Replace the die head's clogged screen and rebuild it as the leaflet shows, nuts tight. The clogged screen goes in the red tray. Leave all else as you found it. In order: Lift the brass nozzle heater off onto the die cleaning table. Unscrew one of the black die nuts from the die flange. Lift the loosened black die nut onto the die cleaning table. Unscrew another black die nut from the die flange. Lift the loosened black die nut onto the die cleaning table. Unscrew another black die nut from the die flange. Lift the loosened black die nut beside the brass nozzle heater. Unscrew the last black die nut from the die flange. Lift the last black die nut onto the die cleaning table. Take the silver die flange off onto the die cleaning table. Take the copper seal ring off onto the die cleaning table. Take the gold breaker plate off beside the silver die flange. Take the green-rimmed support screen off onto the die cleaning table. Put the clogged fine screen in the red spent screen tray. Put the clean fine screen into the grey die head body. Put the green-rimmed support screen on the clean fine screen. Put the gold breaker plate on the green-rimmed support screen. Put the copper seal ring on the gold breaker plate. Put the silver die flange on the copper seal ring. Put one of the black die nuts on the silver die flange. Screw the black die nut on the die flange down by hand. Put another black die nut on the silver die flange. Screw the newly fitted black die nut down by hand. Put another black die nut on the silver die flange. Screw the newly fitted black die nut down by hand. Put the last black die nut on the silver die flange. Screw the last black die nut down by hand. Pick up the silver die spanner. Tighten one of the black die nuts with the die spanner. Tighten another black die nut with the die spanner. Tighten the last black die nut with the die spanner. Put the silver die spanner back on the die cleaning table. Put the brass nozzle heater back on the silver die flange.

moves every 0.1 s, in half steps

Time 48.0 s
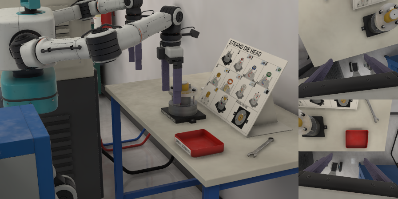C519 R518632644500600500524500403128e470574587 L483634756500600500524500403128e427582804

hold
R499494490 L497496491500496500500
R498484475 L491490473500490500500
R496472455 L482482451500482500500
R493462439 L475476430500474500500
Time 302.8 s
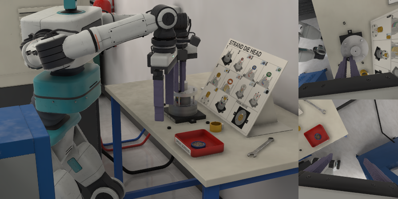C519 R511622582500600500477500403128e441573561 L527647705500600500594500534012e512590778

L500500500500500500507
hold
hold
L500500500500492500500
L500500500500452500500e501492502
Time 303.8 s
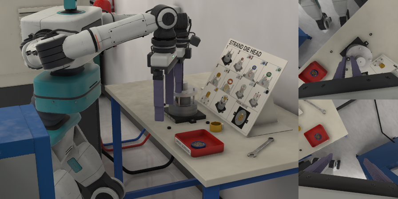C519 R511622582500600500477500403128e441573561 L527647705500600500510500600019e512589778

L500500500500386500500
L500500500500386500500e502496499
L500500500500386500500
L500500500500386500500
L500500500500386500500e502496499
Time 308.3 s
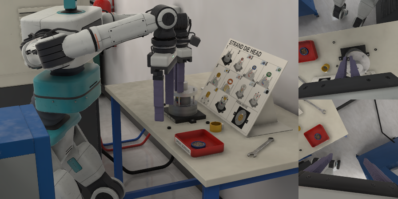C519 R511622582500600500477500403128e441572561 L527647705500600500474500596012e512589778

L500500500500614500500
L500500500500614500500
L500500500500614500500e501498502
L500500500500614500500
L500500500500614500500
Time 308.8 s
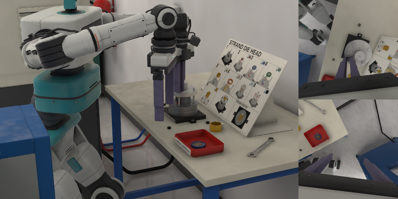C519 R511622582500600500477500403128e441572561 L527647705500600500574500568012e512589778

L500500500500606500500
L500500500500566500500
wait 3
L500500500500500500510
L500500500500500500507
hold
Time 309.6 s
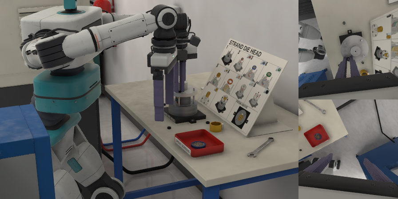C519 R511622582500600500477500403128e441572561 L527647705500600500594500534012e512590778

hold
hold
hold
L500500500500474500500e499494504
L500500500500428500500
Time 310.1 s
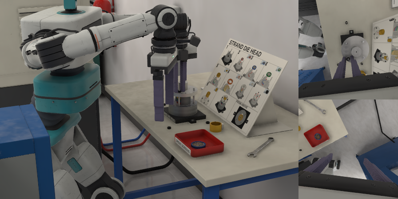C519 R511622582500600500477500403128e441572561 L527647705500600500588500548019e512589778

L500500500500396500500
L500500500500388500500
L500500500500386500500e499496504
L500500500500386500500
L500500500500386500500
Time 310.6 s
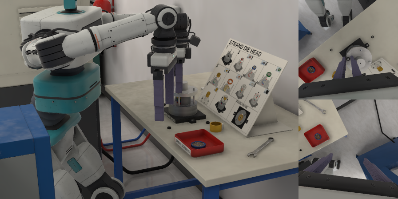C519 R511622582500600500477500403128e441572561 L527647705500600500499500600019e512589778

L500500500500386500500e501498502
L500500500500386500500
L500500500500386500500
L500500500500386500500e502496499
L500500500500386500500
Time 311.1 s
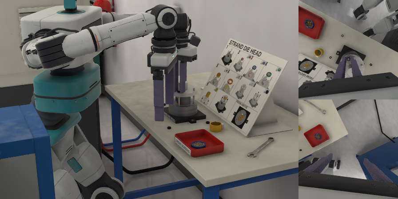C519 R511622582500600500477500403128e441572561 L527647705500600500411500545019e512588778

L500500500500388500500
Re498500501 L500500500500388500500e500494500
L500500500500386500500
L500500500500386500500
L500500500501386502500
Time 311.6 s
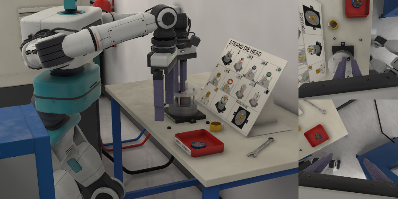C519 R511622582500600500477500403128e441572561 L527647705500600500418500442019e512588778

L500500500501386502500e500494500
L500500500500386500500
L500500500500386500500
L500500500500386500500
L500500500500386500500e499492503
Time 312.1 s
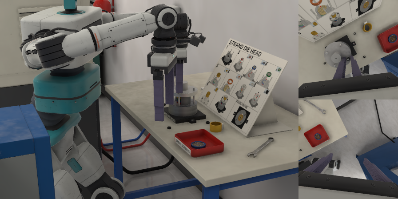C519 R511622582500600500477500403128e441572561 L527647705500600500514500401019e512587778

L500500500500386500500
L500500500500386500500
L500500500500414500500
L500500500500460500500
hold
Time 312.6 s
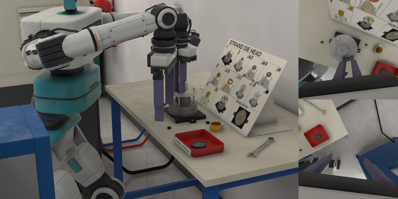C519 R511622582500600500477500403128e441572561 L527647705500600500576500435019e512586778

hold
L500500500500500500481
hold
hold
hold
hold
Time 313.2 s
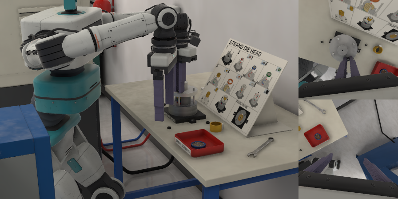C519 R511622582500600500477500403128e441572561 L527647705500600501576501435012e512586778

hold
L500500500500508500500
L500500500498548501500
L500500500498592501500
L500500500499610498500e500500500
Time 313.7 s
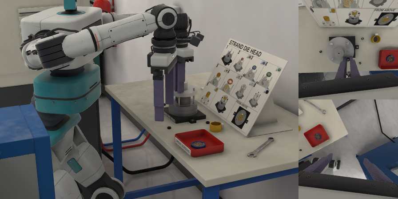C519 R511622582500600500477500403128e441572561 L527647705500600500538500408012e512587778

Re504506499 L500500500499612498500
L500500500500614500500
L500500500500614500500
L498500501500614500500e501498496
L498500501502614499500
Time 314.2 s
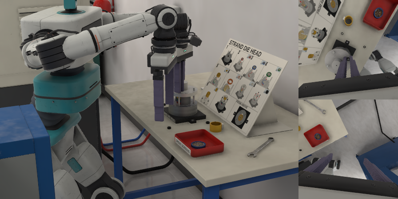C519 R511622582500600500477500403128e441573561 L527647705500600499436499423012e512588778

L500500500502614499500
L500500500500614500500
L500500500500614500500e499498503
L500500500500614500500
L501500502500614500500
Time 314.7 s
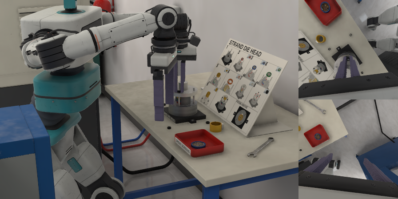C519 R511622582500600500477500403128e441573561 L527647705500600500402500522012e512588778

L501500502500612500500
L501500502500612500500e502500499
L500500500500614500500
L500500500500614500500
L500500500500614500500e502498499
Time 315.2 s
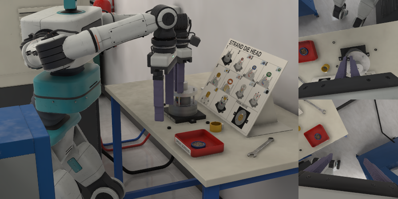C519 R511622582500600500477500403128e441573561 L527647705500600500474500596012e512589778

L500500500499614498500
L500500500499614498500
L500500500500614500500
L500500500500614500500e500498500
L500500500500614500500
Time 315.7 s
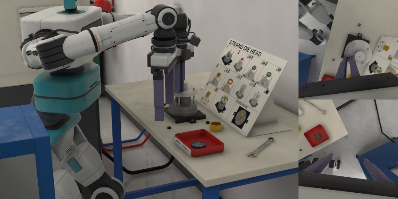C519 R511622582500600500477500403128e441573561 L527647705500600500574500568012e512589778

L500500500500606500500
L500500500500564500500
L500500500500522500500
hold
hold
L500500500500500500510
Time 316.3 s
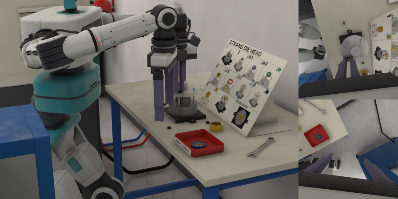C519 R511622582500600500477500403128e441573561 L527647705500600500594500534012e512590778

L500500500500500500507
hold
hold
L500500500500492500500
L500500500500450500500
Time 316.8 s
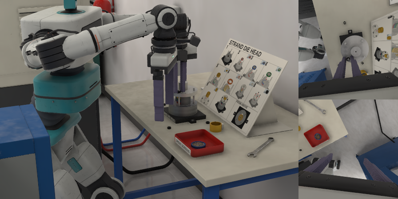C519 R511622582500600500477500403128e441573561 L527647705500600500591500541019e512590778

L500500500500408500500e501494497
L500500500500390500500
L500500500500386500500
L500500500500386500500e502496499
L500500500500386500500
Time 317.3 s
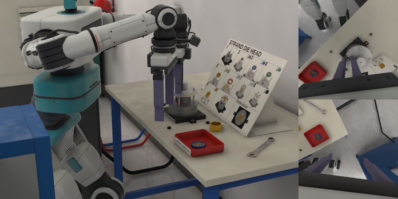C519 R511622582500600500477500403128e441573561 L527647705500600500510500600019e512589778

L500500500500386500500
L500500500500386500500
L500500500500386500500e502496499
L500500500500388500500
L500500500500388500500
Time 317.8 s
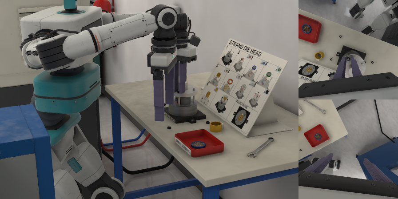C519 R511622582500600500477500403128e441573561 L527647705500600500417500555019e512589778

L500500500500386500500e502498499
L500500500500386500500
L500500500500386500500e502496499
L500500500500386500500
L500500500500386500500
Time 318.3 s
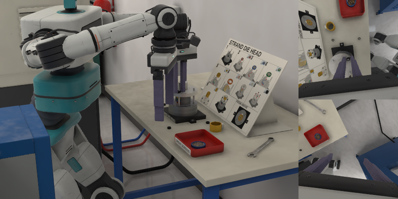C519 R511622582500600500477500403128e441573561 L527647705500600500413500451019e512588778

Re498500501 L500500500500386500500e500494500
L500500500500386500500
L500500500498386501500
L500500500498386501500
L500500500500386500500e500496500
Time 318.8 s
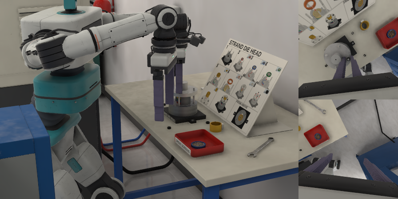C519 R511622582500600500477500403128e441572561 L527647705500600500504500400019e512588778

L500500500501388502500
L500500500500388500500
L500500500500394500500e499492503
L500500500498434501500
L500500500500478500500
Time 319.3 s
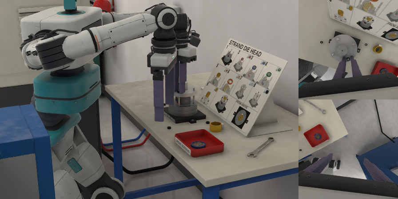C519 R511622582500600500477500403128e441573561 L527647705500600500576500435019e512586778

hold
L500500500500500500500
hold
L500500500500500500481
hold
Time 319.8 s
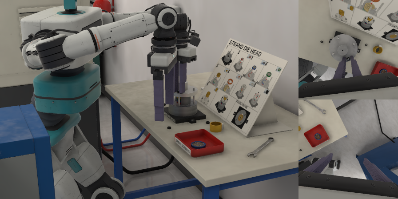C519 R511622582500600500477500403128e441573561 L527647705500600500577500436019e512586778

hold
hold
L500500500500508500500
L500500500500548500500
L500500500500592500500
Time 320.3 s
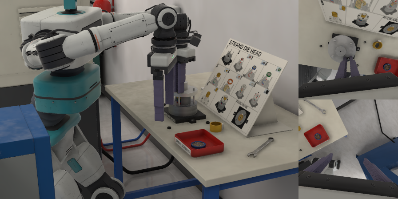C519 R511622582500600500477500403128e441573561 L527647705500600500558500418012e512587778

L500500500500610500500
L500500500500614500500
L500500500500614500500e500500500
L500500500500614500500
L500500500500614500500
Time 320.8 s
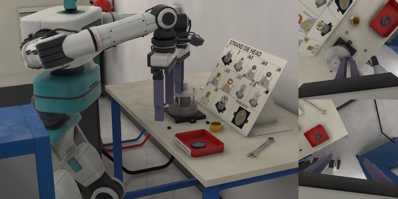C519 R511622582500600500477500403128e441572561 L527647705500600500454500411012e512588778

L500500500500614500500e499498503
L500500500500614500500
L500500500500614500500
L500500500500614500500
L500500500500614500500
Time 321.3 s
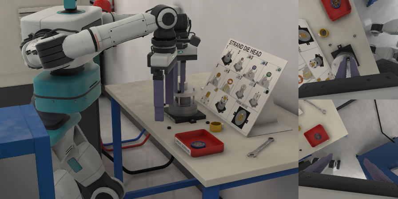C519 R511622582500600500477500403128e441572561 L527648705500600500400500500012e512589778

L500500500500612500500e502498499
L500500500500612500500
L500500500500614500500
L500500500500614500500e501500502
L500500500500614500500
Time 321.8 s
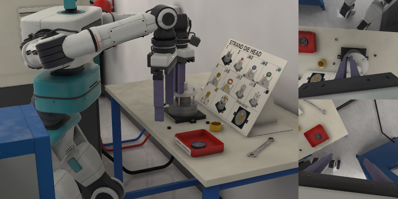C519 R511622582500600500477500403128e441572561 L527648705500600500453500588012e512589778

L500500500500614500500
L500500500500614500500e501498502
L500500500500614500500
L500500500500614500500
L500500500500614500500
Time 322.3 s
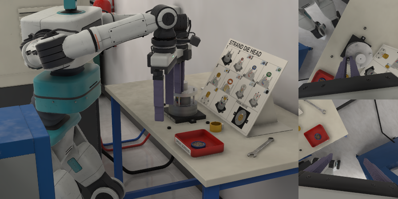C519 R511622582500600500477500403128e441572561 L527648705500600501557499582012e512589778

L500500500498614501500e499496504
L500500500498606501500
L500500500500564500500
L500500500500522500500
hold
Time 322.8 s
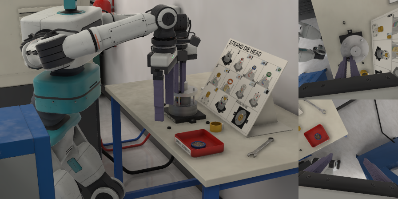C519 R511622582500600500477500403128e441572561 L527648705500600500594500534012e512589778

hold
L500500500500500500510
L500500500500500500507
hold
hold
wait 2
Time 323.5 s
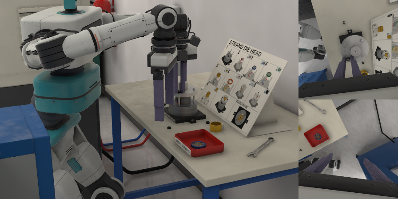C519 R511622582500600500477500403128e441572561 L527648705500600500594500534019e512589778

L500500500500492500500
L500500500500456500500
L500500500500418500500
L500500500500402500500
L500500500500398500500
